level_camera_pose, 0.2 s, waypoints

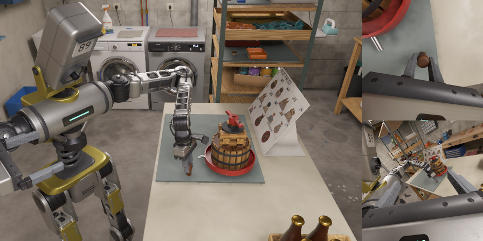R -321 423 546, 69 7 72, 68 25 -69, 110. L 28 790 909, 14 99 -7, -45 0 -89, 26. Base. Camera 836, 0 53 85, 100 0 0
R420606387569507572568525431110 L507698477514599493455500411026 B500500500

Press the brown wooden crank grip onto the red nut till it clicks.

L507695477514599493454500411000
